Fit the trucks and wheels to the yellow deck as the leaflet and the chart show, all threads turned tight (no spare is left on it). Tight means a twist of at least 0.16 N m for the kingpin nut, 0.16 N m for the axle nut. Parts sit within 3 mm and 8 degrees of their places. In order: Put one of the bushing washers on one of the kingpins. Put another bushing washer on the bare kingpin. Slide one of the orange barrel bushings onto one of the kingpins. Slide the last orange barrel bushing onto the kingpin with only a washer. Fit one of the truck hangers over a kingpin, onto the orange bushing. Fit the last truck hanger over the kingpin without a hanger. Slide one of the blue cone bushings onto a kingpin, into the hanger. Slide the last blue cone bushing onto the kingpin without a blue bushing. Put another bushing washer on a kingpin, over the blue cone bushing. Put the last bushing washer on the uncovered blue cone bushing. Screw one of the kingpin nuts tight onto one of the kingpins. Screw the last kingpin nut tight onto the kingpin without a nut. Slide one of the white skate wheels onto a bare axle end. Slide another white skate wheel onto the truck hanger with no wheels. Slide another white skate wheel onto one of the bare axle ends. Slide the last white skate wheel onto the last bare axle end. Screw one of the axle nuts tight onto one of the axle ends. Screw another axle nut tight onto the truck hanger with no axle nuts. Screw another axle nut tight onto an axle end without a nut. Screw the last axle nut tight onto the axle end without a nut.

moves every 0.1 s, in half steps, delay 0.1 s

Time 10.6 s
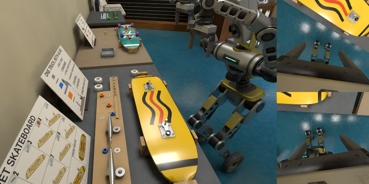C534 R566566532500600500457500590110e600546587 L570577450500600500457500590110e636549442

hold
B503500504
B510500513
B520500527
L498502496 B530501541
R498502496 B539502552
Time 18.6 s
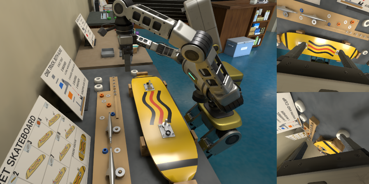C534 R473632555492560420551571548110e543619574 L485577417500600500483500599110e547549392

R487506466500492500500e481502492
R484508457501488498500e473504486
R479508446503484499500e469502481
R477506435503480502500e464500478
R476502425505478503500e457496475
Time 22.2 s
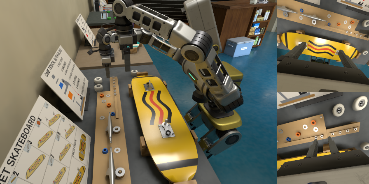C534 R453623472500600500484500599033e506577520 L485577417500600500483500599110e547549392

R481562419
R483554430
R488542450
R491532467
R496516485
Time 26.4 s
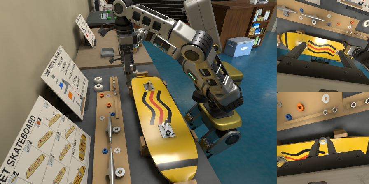C534 R486629464502599485484515598025e513577539 L485577417500600500483500599110e547549392

R603460535489500495500e551496567
R592472529491500496500e543504557
R570492522492500497500e534510543
R547510513495500497500
R527520507
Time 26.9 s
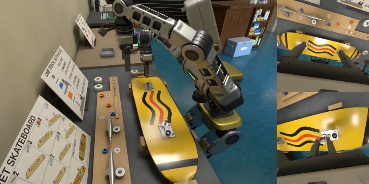C534 R510621472503597476484524596025e525576555 L485577417500600500483500599110e547549392

R513518502
R504510501
hold
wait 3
R498498499
R497498498497500501500
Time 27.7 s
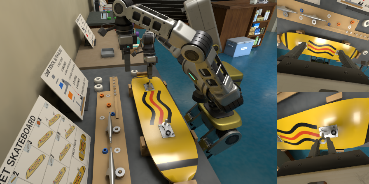C534 R514624473505597475484525595025e526578557 L485577417500600500483500599110e547549392

R498502499
R499508497
R499512497
R499514497
R501514498
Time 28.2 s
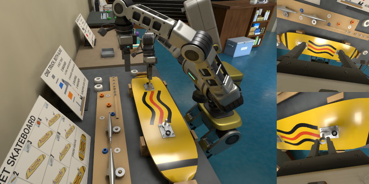C534 R514626472504596474484526595025e526579557 L485577417500600500483500599110e547549392

R502514497
R502518494
R503524492
R501532491
R502536490
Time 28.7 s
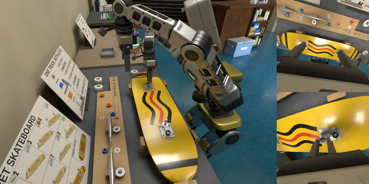C534 R514630471504597474484526595025e525580556 L485577417500600500483500599110e547549392

R503532492
R502520494
R502510497
hold
hold
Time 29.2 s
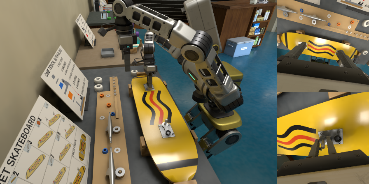C534 R514637469504597474484526595025e522581555 L485577417500600500483500599110e547549392

hold
R500500500501500498510 L500500500500500500460
R500500500501500498506 L500500500500500500460
L500500500500500500460
L500500500500500500463
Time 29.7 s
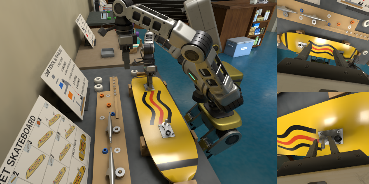C534 R514637469505597475484526595035e522581555 L485577417500600500483500599070e547549392

hold
hold
R500496500 L498510492
R501490503 L497528476e499506463
R499480504e511490505 L494548457e501510440
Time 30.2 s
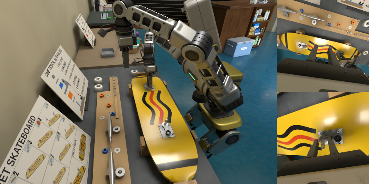C534 R514636470505597474484526595031e522581555 L485578416500600500483500599033e547549391

R498470506 L489566442e498518426
R498460510 L488578433
R498454513 L487586428
R498440513 L486588425e497538423
R499424509 L487588423e493550422
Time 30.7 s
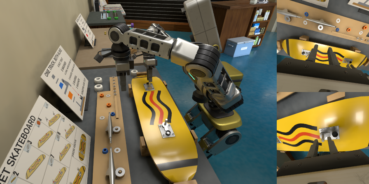C534 R514627472505597474484526595031e525579557 L482598400500600500483500599033e547554373

R499422504 L487588423e493554429
R501432503 L487588423e498550440
R499454502 L486586425500502500500e497556444
R499480502 L486588425e498556450
L488584429e499556456
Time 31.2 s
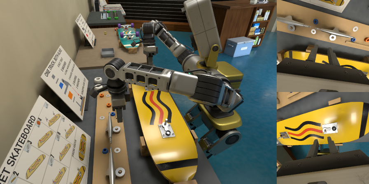C534 R514610473505597474484526595031e528574556 L479621379500600500484500599033e546568355

L490576437e499554463
L491562453
L494548467
L496530481
hold
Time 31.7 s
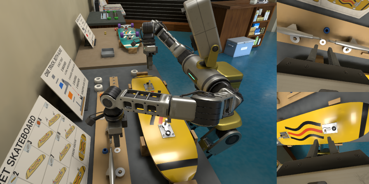C534 R514610474505597474484526595031e528574556 L476638366500600500484500599033e546580346

hold
hold
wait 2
L498516503
L497534505
L498544503
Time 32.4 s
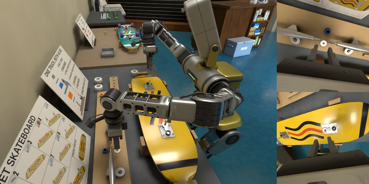C534 R514610474505597474484526595031e528574556 L476640366500600500484500599033e545581346

L499542502
L502536501
L500526500
L500514500
hold
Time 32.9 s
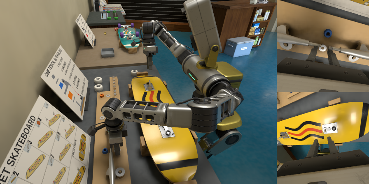C534 R514610473505597474484526595031e528574556 L476650366500600500484500599033e544585345

hold
L500502500500500500467
hold
hold
hold
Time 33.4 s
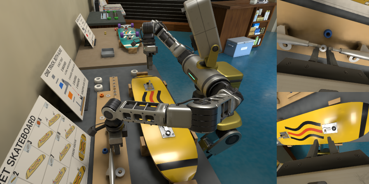C534 R514610474505597474484526595031e528574556 L476650366500600500484500599024e544585345

L500496500
L500484500
L506464502
L519444508502500501500
L545438516506500502500e540468481
L577442529512500501500
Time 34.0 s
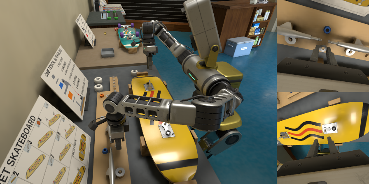C534 R514610474505597474484526595031e528574556 L478643367500600500484499599024e546583345

L600450538514500500500
L612458541516500501500
L617460545518500503500e590506455
L619462546519500501500e588512461
L613464544517500500500e578520469
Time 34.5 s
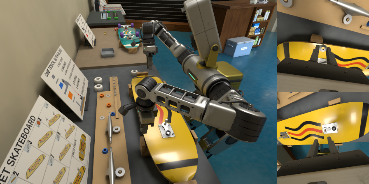C534 R514610473505597474484526595031e528574556 L506629378496599514484485598024e567580333

L602472539514500500500e566528475
L582480533513500499500e551524482
L558490525508500498500
L533498516506500499500
L513500506
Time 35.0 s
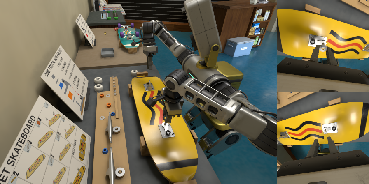C534 R514610473505597474484526595031e528573556 L527624386495597524484475596024e583585327

hold
hold
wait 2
L499506502500502500500
L498512506
L498514506
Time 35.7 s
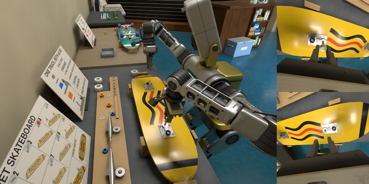C534 R514610473505597474484526595031e528573556 L528624387496597526484474595024e584586327

L499514504
L501514503
L501516503
L499520504
L498524506
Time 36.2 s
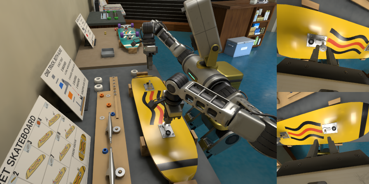C534 R514610473505597474484526595031e528573556 L528628388496597525485474595024e583587327

L499532509
L498536510
L499530509
L499520504
hold
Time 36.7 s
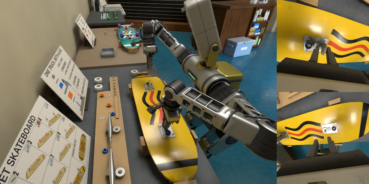C534 R514610473505597474484526595031e528573556 L528636390496597525485474595024e582589326

L499502502
hold
L500500500
L500500500500500500510
L500500500500500500509
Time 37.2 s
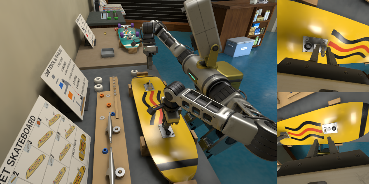C534 R514610473505597474484526595031e528573556 L528637391496597526485474595024e581589326

hold
hold
L500498500
L501492498
L501486496
L500476493
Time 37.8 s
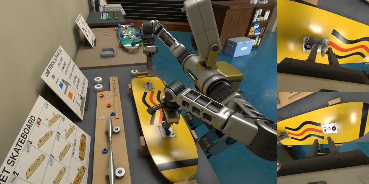C534 R514610473505597474484526595031e528573556 L528637391496597526485474595033e582589326

L501466491
L502456490e510486502
L501450488
L492448497
L479452510497500501500
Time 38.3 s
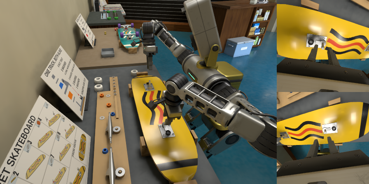C534 R514610474505597474484526595031e528574556 L528627388496597526485474595033e583586327

L454472531494500498500
L431494550492500497500e422438546
L415512563491500499500e407440560
L407520567490500500500e401452570
L405524570491500499500e397464579
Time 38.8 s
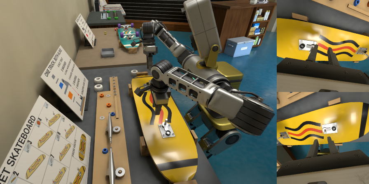C534 R514610474505597475484526595031e528574556 L515621397497598520484480597033e568573336

L404524572491500499500
L404524572490500500500
L404524572492500502500
L405524570492500502500
L405522570490498500500e425516611
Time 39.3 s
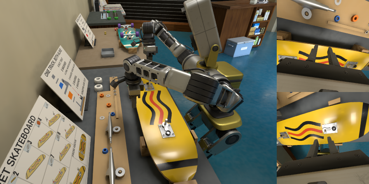C534 R514610474505597475484526595031e528574556 L489627416499599511484489598033e541569360

L404522572490498500500e433526621
L406524569490500500500e440542626
L416524558492500502500e451552620
L430524549493500500500e467556614
L448522537494500501500
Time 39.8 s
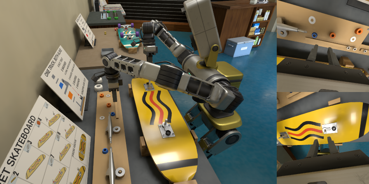C534 R514610474505597475484526595031e528574556 L467633433500600503484497599033e524578391

L463518525
L478512511
hold
L498500499
hold
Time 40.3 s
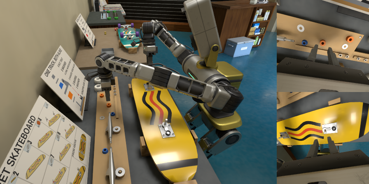C534 R514610474505597475484526595031e528574556 L457637441500600500484500599033e521587408

hold
L498518499498500499500
L498536499
L500548500
L500546500
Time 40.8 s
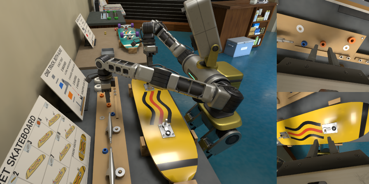C534 R514610474505597474484526595031e528574556 L457641440500600500484501599033e521589408

L500538500
L500528500
L500514500
hold
hold
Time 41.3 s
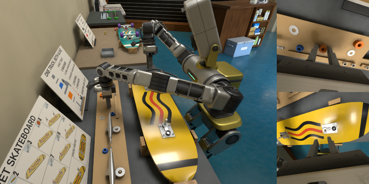C534 R514610473505597474484526595031e528574556 L457649440500600500484500599033e520592405

hold
L500500500500500500467
hold
hold
hold
L500494500
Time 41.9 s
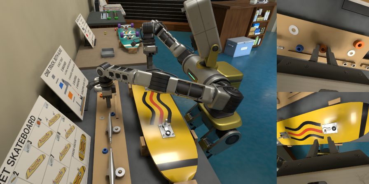C534 R514610473505597474484526595031e528574556 L457649440500600500484500599024e520592405

L500482500
L510470492502500501500
L529462476503500502500
L550460459506500502500
L568462447507500500500
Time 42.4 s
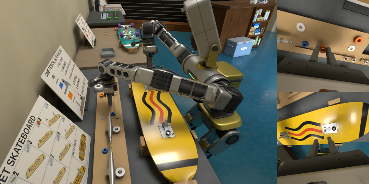C534 R514610474505597474484526595031e528574556 L459644438499600500484500599024e521586399

L580464441508500498500e546440388
L586464435510500500500e557448386
L592464430510500500500e567458386
L594464427510500500500e576470390
L596464428510500500500e583482397
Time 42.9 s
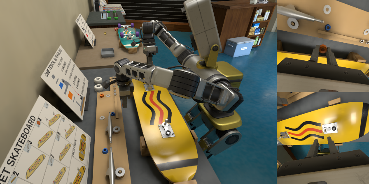C534 R514610473505597474484526595031e528574556 L480634422498600508484491598024e534571369

L595464430510500500500e589492403
L593464428510500500500
L593464428508500498500
L594464427508500498500
L593464428510500500500
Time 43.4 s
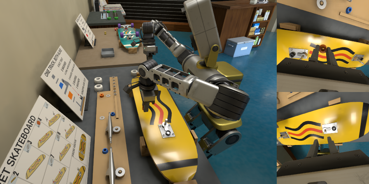C534 R514610473505597474484526595031e528574556 L508624402496598518484481597024e558570343

L588470432510500500500e601544441
L572488445
L552506460504500498500
L530520477
L515522489
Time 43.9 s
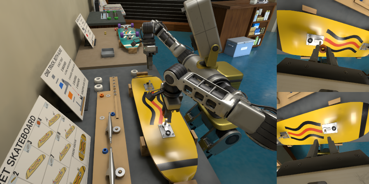C534 R514610474505597474484526595031e528574556 L527620388496597525484475595024e582582329

R500500500 L505514496
hold
hold
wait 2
L500506500502500501500
L502514501
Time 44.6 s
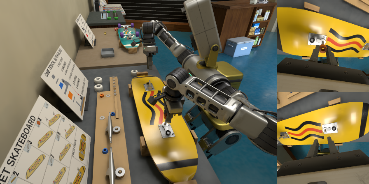C534 R514610473505597474484526595031e528574556 L528623387496597525484475596024e584585327

L501516503
L499514504
L499512504
L501514503
L499518504
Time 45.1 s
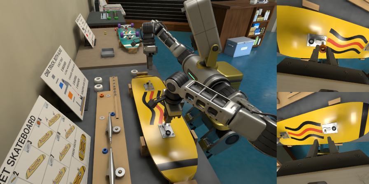C534 R514610473505597474484526595031e528574556 L528626388496597525484474595024e584586327

L500524507
L499530509
L499534509
L498530506
L499520504
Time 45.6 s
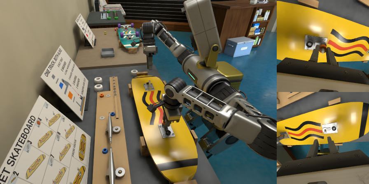C534 R514610473505597474484526595031e528574556 L528634390496597525484474595024e582588326

hold
hold
L500500500
hold
R500500500500500500503 L500500500500500500510
L500500500500500500507
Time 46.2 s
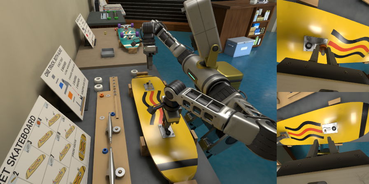C534 R514610473505597474484526595032e528574556 L528636390496597526484474595024e582589326

hold
hold
R496502499
R473510496502500501500 L499494497
R447518492506500502500 L499486497
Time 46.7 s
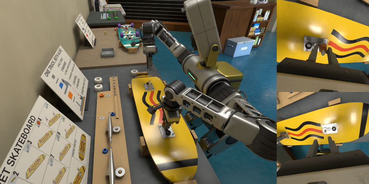C534 R513610473505597475484526595034e528574556 L528636390496597525484474595031e582589326

R418528489509500501500 L500476493e505490503
R398536485510500502500e458498452 L501468491e508488503
R385542484512500504500e455500442 L502458490
R379542485512500504500e452506435 L502450490
R377542485512500504500e452510428 L502436490
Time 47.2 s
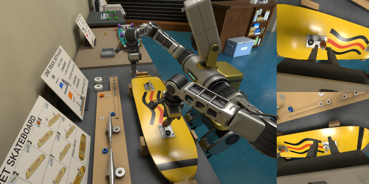C534 R488619470503599483484517597034e519574545 L528627388495597525484474595031e584587327

R378542483514500505500 L500422493
R378542483514500505500 L501428496
R379542485512500504500 L501446498
R391540485512500504500 L501472498
R405538486509500504500
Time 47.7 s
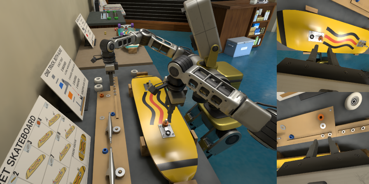C534 R456630466502600495483505598034e506579523 L528610387495597525484474595031e583581329

R429532490507500505500e484526425 L500500500
R453526494505500503500
R478512497 L500500500
hold
R497498501
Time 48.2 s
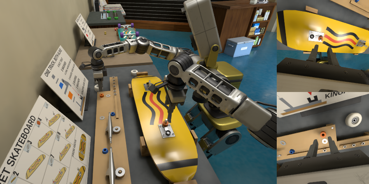C534 R443637464501600500483500599034e502586506 L528610386496597525484474595031e583581329

hold
hold
hold
R499518502
R497538501
R497548501
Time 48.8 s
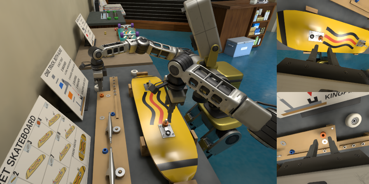C534 R443638464500600500483500599034e501587506 L528610386496597526484474595031e583581329

R500546500
R502538501
R499528502
R500516500
R500506500
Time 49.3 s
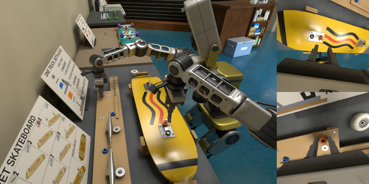C534 R442648464500600500483500599034e500592508 L528610386496597525484474595031e583581329

hold
hold
R500498500500500500466
hold
hold
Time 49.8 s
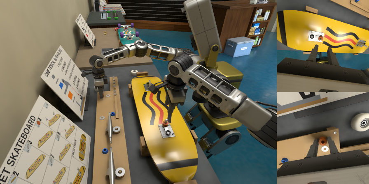C534 R442649464500600500483500599032e500592508 L528610386496597525484474595031e583581329

hold
R500494500
R500484500
R513470502498500499500
R540462506496500499500e513460545
R569458509493500500500e521452578
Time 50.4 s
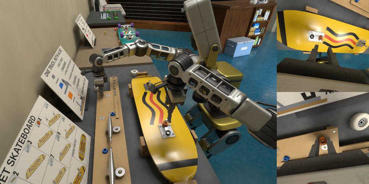C534 R443647464500600500483500599024e500590509 L528610386496597525484474595031e583581329

R597458514490502498500e529456595
R613460515488500496500
R622462517488500496500
R624462518488500496500
R622460517486500495500e547484579
